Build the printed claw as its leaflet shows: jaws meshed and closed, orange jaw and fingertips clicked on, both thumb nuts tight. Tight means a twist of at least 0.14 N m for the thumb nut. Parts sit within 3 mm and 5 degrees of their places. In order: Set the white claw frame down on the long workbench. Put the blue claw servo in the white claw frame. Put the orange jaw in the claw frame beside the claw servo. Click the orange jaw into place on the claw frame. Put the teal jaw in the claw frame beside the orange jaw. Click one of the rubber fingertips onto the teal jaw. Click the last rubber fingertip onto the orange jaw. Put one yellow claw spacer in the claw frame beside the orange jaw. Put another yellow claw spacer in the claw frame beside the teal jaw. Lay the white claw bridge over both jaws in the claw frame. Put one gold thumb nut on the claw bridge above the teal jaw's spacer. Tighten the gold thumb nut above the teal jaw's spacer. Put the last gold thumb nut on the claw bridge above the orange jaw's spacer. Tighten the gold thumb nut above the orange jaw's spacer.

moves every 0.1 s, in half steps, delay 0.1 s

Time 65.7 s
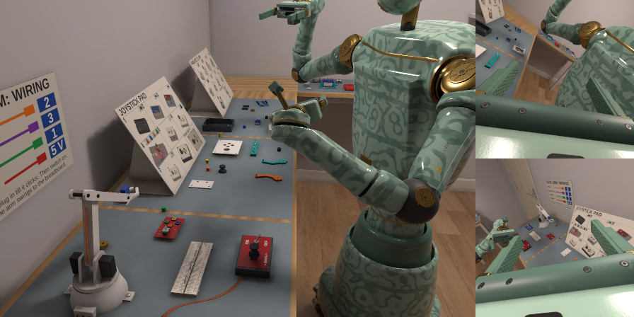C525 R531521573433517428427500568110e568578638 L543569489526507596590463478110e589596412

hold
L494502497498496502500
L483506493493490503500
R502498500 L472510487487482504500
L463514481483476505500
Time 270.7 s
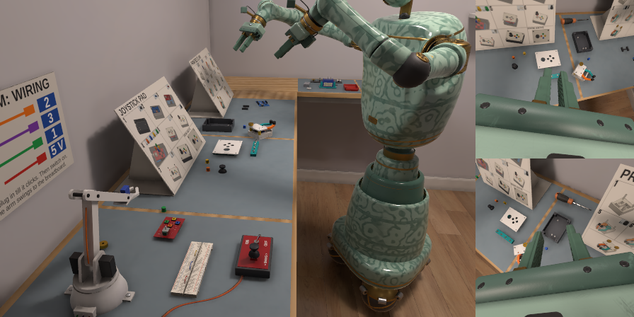C525 R501558657442571459442500582038e586537726 L532548554439571536551500586012e615548498

B501502501
B504505502
R500498498 B507508503
B510511504
B512514505
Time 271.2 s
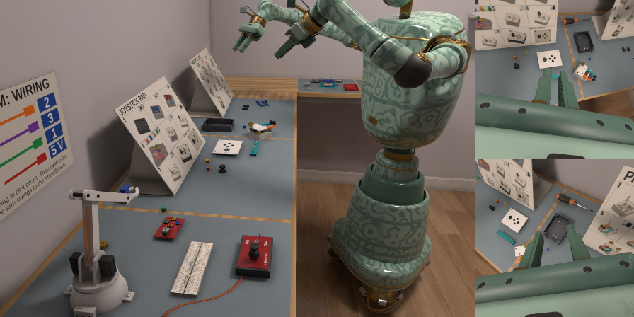C525 R500558654442571459442500581038e584537723 L531548551439571536550500587012e614548495

B514517507
B516520508
B519522508
B520524509
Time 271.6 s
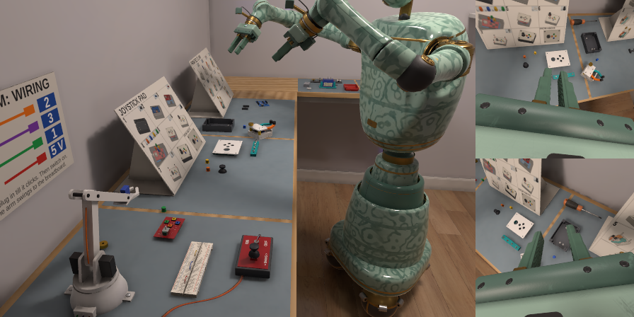C525 R495558641443571458440500580038e578537713 L529548540438571534548500588012e613548485

B521525510
B522526510
B523527510
B523528511
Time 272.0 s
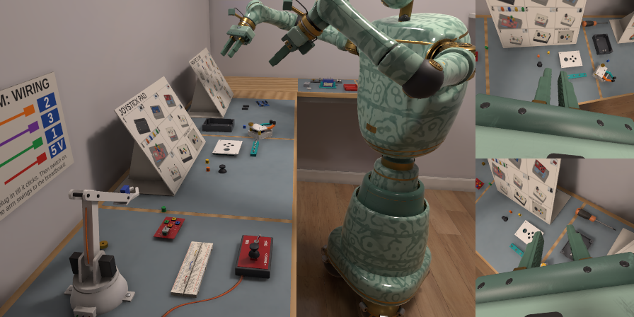C525 R489558623445571456438500579038e569537697 L525548522437571533546500589012e610548470

B523528511
B523527510
B522526510
B520525509
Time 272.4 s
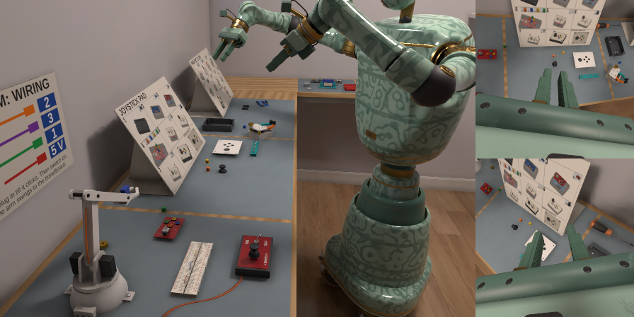C525 R482558602446571454436500576038e560537679 L521548503436571531543499590012e608548454

B519523508
B518521508
B515518507
B513515506
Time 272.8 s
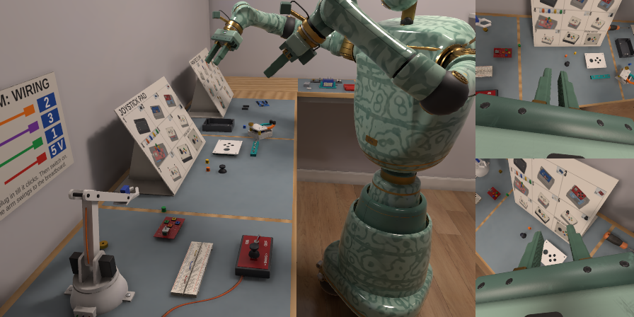C525 R477558585447571453434500575038e553537664 L519548486435571529540499591012e607548440

B511513505
B509510504
B506507503
hold
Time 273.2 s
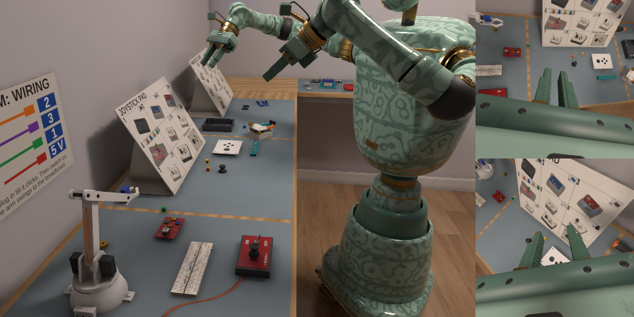C525 R474558575448571452432500574038e549537655 L518548477435571528539499592012e607548432

B501501500
B503502501
B505505502
B507507503
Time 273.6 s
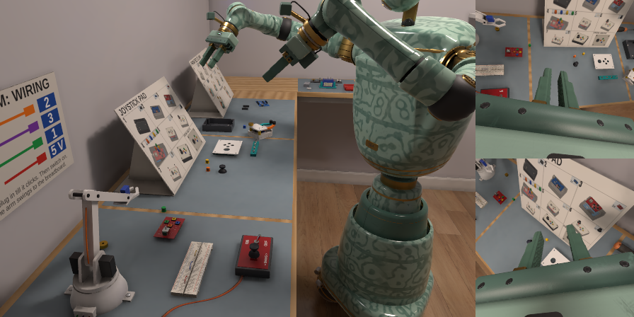C525 R473558573448571452432500573038e548537653 L518548476435571528539500592012e607548430

B510509504
B513511505
B515513506
B516515506
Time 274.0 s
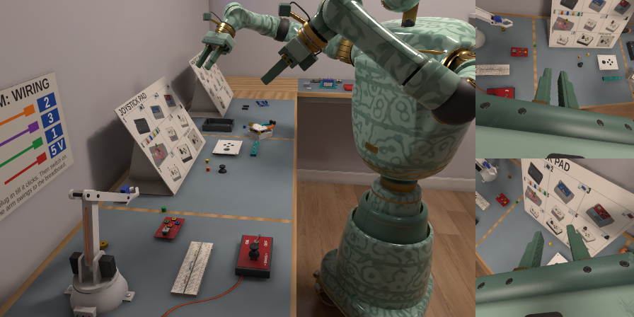C525 R471558565449571451431500573038e544537646 L516548469434571527538500593012e606548424

B518517507
B520518508
B521519508
B522520508
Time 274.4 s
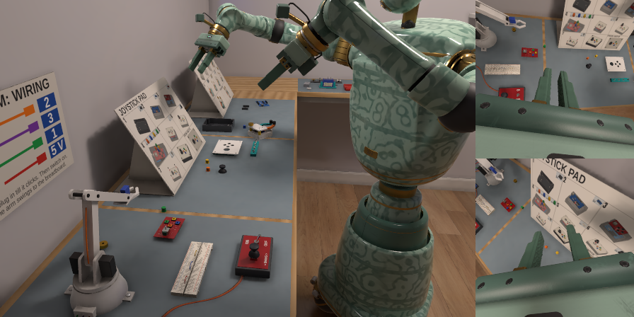C525 R466558552450571450430500571038e538537634 L513548456434571525536500593012e604548413

B523521509
B523521509
B524522509
B523521509
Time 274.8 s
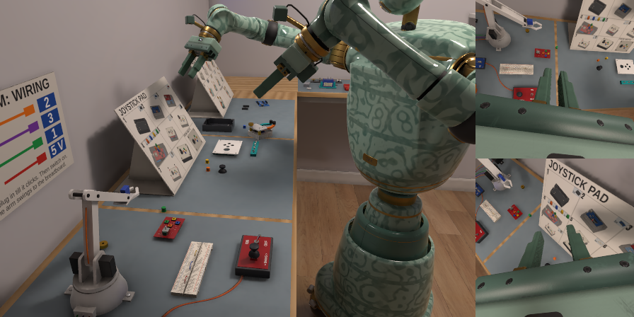C525 R460558534451571449428500569038e530537619 L510548440433571524533500594012e602548400

B523521509
B523521509
B522520509
B520518508
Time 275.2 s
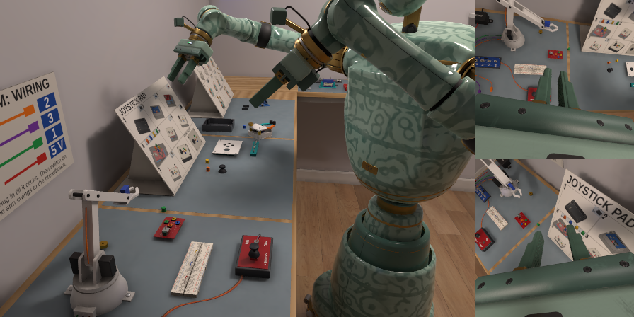C525 R455558516453571447426500567038e522537603 L508548423433571522530500595012e601548386

B519517507
B518516507
B516515506
B514513506
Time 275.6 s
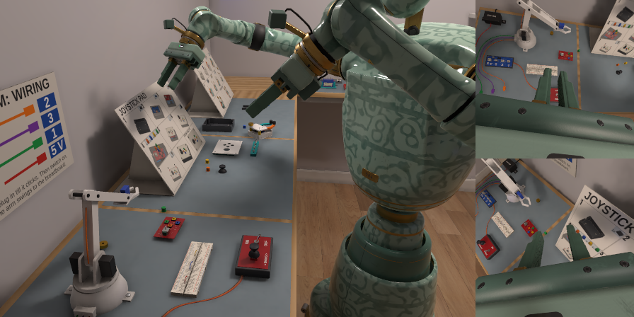C525 R451558501454571446424500565038e516537589 L506548409432571520528500596012e600548374

B511510505
B509508503
B507506502
B505504502
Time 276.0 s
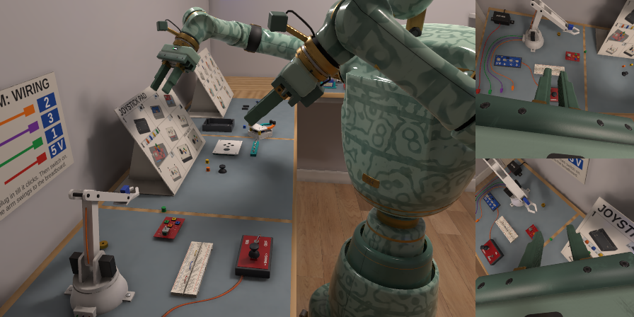C525 R449558492455571446423500564038e513537581 L505548401432571519527499596012e599548367

hold
B501501501
B503502501
B505504501
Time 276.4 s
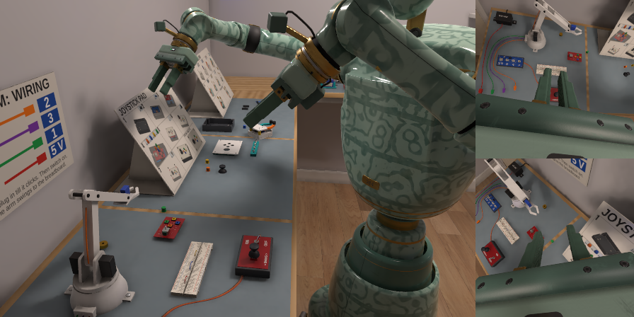C525 R448558489455571446423500564038e512537579 L505548399432571519526500596012e599548365

B507505503
B510507504
B512508504
B514510505
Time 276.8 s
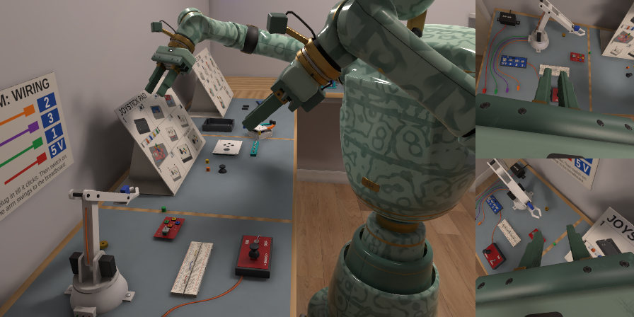C525 R447558484455571445423500563038e510537574 L504548394432571518525500597012e599548362

B516511506
B518512506
B519513506
B521515507
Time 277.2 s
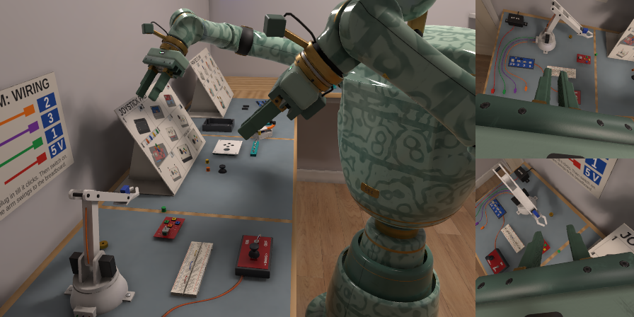C525 R443558474456571444422500562038e505537565 L502548384431571517524500597012e597548354

B522515508
B522516508
B523516508
B524516508
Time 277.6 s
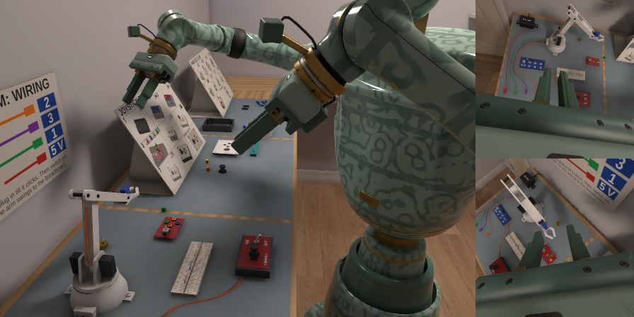C525 R439558459458571443420500560038e498537551 L500548371431571516522499598012e596548342

B523517508
B524517509
B524516509
B523516508
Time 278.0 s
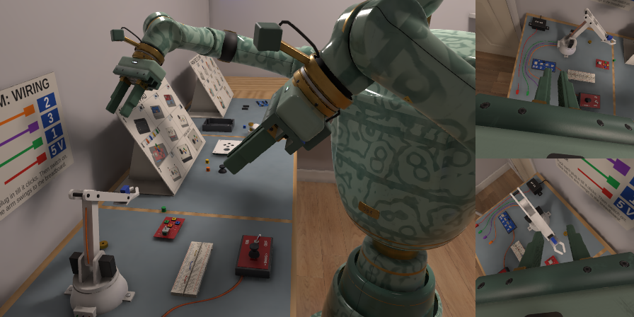C525 R435558442459571442419500558038e491537536 L498548356431571514519500598012e594548330

B522516508
B522515508
B520514507
B519513506
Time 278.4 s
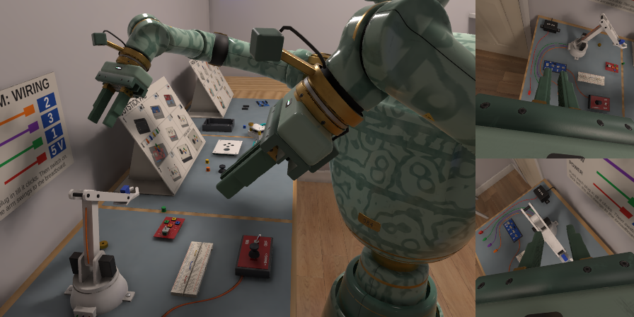C525 R431558426461571441417500556038e485537522 L496548342430571512517499599012e593548318

B518512506
B516511506
B514510505
B512508504
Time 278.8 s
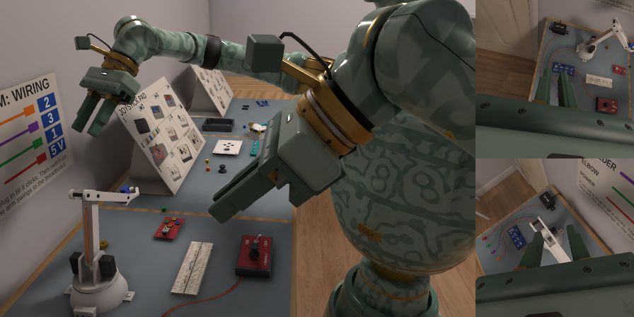C525 R428558414462571441416500554038e481537510 L495548331430571511515499599012e593548309

B509507503
B507505503
B505503502
B503502501
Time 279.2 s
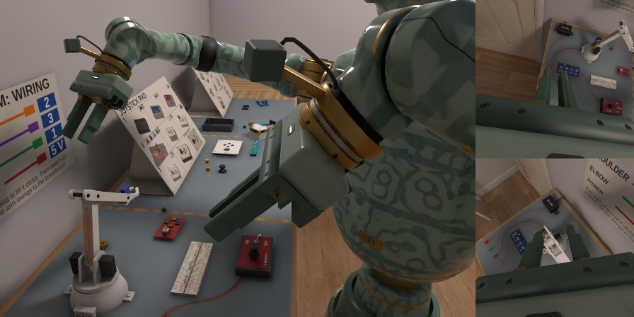C525 R427558407462571440416500554038e478537504 L495548324430571510514499599012e592548304

hold
hold
hold
R500512520500492500500
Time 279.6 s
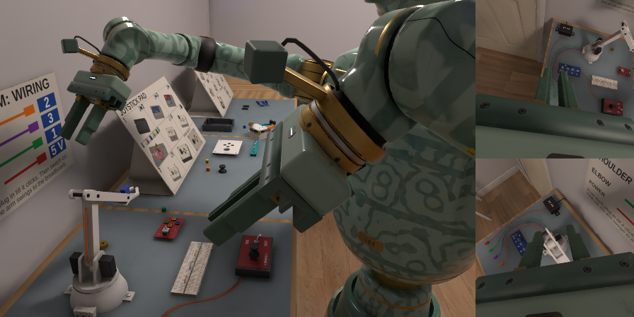C525 R427558406462571440415500553038e478537503 L494548323430571510513499599012e592548303

R498528544502484500500
R496540566502476498500
R496550579502470498500
R495554582504468499500
